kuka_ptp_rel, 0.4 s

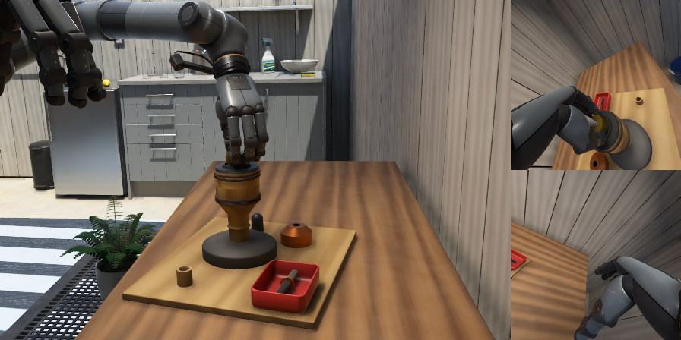R joints 100 50 -55 97 -104 99 -114, 504 10 352, 0 0 -100, 100 0 0, 96, tips 17 -13 122, 29 106 123, 6 107 125, -18 107 121. L joints 101 122 -102 114 127 -58 -41, 462 439 192, 0 1 -100, -73 68 0, 26, tips 17 -26 123, 25 -69 125, 6 -69 125, -14 -64 121. Torso joints 640. Base. Camera 914 -341 398, -45 85 -25, 89 46 -2

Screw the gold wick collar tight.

R: PTP_REL {A1 -0.05, A2 0.18, A3 0.08, A4 0.19, A5 0.06, A6 0.01, A7 0.03}
L: PTP_REL {A1 -1.81, A2 -17.46, A3 0.01, A4 -21.47, A5 15.85, A6 -26.98, A7 -46.40}
L: GRIP(11.7)
